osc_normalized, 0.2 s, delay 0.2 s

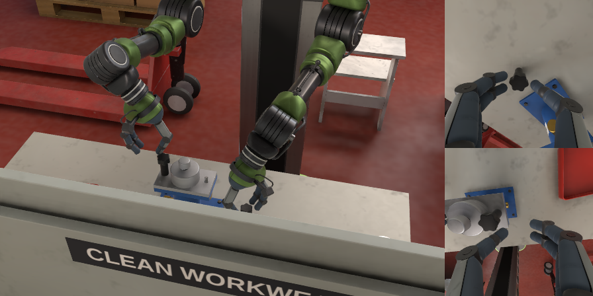R 541 -260 1029, 0 1 -100, -10 -100 -1, 35, tips 0 -26 145, 12 26 146, -12 26 147. L 580 -17 905, 0 0 -100, 65 -76 0, 38, tips 0 28 146, 12 -27 146, -12 -26 146. Base. Camera 1410 74 1835, -74 -13 -66, -17 99 -1

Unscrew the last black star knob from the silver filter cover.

[0.092, 0.102, 0.001, -0.007, 0.001, 0.001, 0.42, 0.000, 0.000, 0.000, 0.000, 0.000, 0.000, 0.000, 0.000, 0.000, 0.000, 0.000, 0.000, 0.000, 0.000, 0.000, 0.41, 0.000, 0.000, 0.000, 0.000, 0.000, 0.000, 0.000, 0.000, 0.000, -0.002, -0.001, -0.001]
